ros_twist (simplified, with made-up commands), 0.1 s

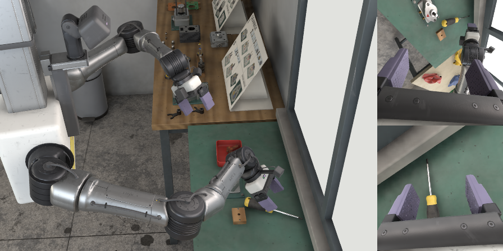R 702 -217 112, 55 -38 -74, -56 -83 1, 77. L 519 63 310, 37 -40 -84, 59 -59 55, 94. Base. Camera 249 -1225 1280, 14 77 -62, 98 -21 -4

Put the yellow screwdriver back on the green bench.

right_twist: {linear: {x: -0.026, y: -0.013, z: 0.031}, angular: {x: 0.00, y: 0.00, z: 0.00}}
right_gripper: {position: 0.094}
left_twist: {linear: {x: 0.000, y: 0.000, z: 0.000}, angular: {x: 0.00, y: 0.00, z: 0.00}}
left_gripper: {position: 0.094}
cmd_vel: {linear: {x: 0.000, y: 0.000}, angular: {z: 0.00}}
